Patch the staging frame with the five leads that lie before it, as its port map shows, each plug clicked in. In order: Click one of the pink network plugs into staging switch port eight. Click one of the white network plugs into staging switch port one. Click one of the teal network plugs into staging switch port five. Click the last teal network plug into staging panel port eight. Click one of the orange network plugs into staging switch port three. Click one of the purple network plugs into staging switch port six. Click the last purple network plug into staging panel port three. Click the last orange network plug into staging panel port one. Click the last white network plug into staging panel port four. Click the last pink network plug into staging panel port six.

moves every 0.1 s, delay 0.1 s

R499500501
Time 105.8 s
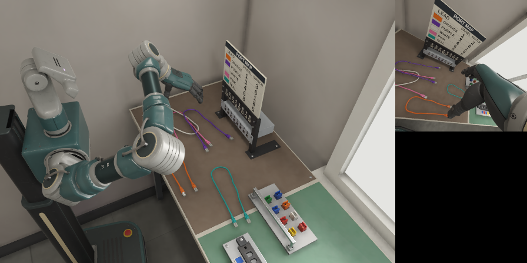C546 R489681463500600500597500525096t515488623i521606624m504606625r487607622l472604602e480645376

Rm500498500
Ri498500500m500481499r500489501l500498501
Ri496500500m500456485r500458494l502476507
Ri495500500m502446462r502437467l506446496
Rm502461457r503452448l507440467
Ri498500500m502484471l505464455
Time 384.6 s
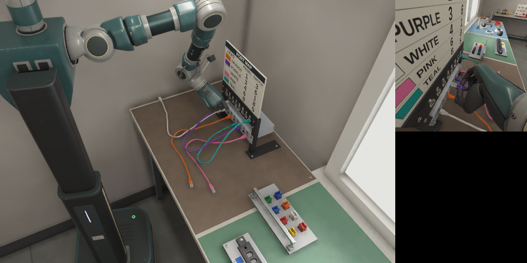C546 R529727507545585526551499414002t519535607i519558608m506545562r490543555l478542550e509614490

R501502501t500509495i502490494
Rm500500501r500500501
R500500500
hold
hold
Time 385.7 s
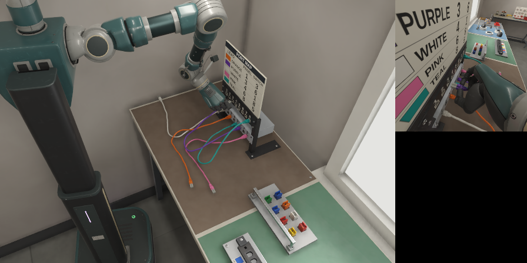C546 R532728509545586523550497413002t519535606i519558608m506545563r490544556l478542550e509616489

R502498502497501501500
R502498501497501501500
R501499501499501500500
R500500500
R500501498
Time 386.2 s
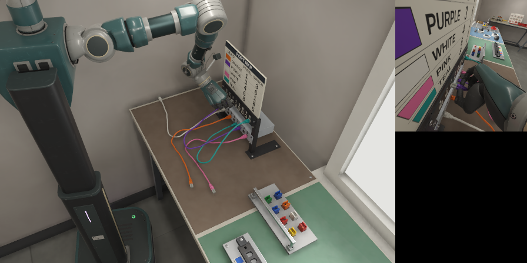C546 R533728510545588518548494413002t519535606i519558608m506545563r490544556l478542550e510617489

R501501497
R501501497
R500501498499501501500
R499500499499503502500
R499499500499505503500
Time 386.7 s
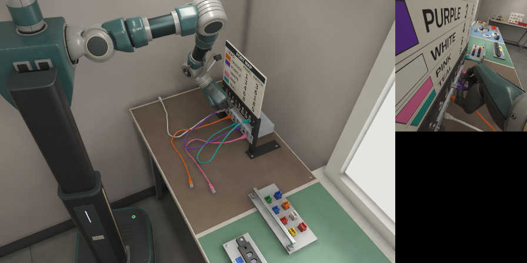C546 R534729509544588518548493412002t519535606i519558608m506545563r490544556l478542550e510618488

R499498501499505502500
R499498501499505500500
R499498501500506498500
R500497502501505497500
R500498502501502497500
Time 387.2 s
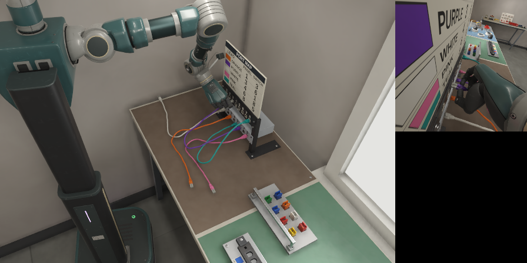C546 R534728510545588512539493408002t518535606i519558608m506545563r490544556l478542550e510620488

R501498501
R502499501501500497500
R503499501501500497500t502510495l500500501
R503499501501500497500
R503499501501500497500
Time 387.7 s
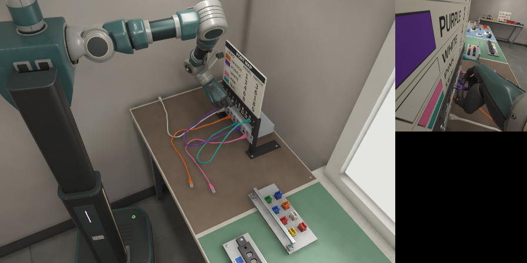C546 R535728511549586513538493408002t518535606i519558608m506545563r490544556l478542550e510621487

R503500501501499497500
R503499501501499497500t502511495i501489494
Rt502513493i502487492
Rt503515492i503486491
Rt503517490i504484489
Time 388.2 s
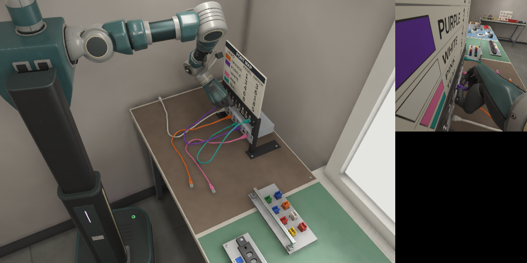C546 R536727512552584514538492408002t518535606i518558608m506545563r490544556l478542551e511623487

Rt503519489i504482488
R502500501t503521487i504480486
R504500502
R506500503i504480486
R508499504
R509499505
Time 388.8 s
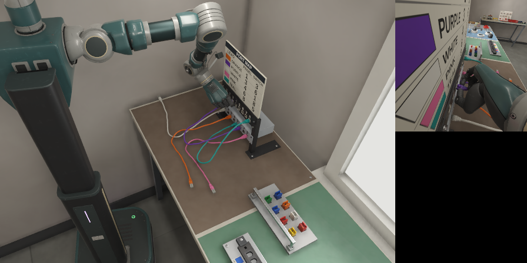C546 R536728512552584514538492408002t518535606i519558608m506545563r490544556l478542551e511623487

R511499506
R508500504
Rt504520488
hold
hold
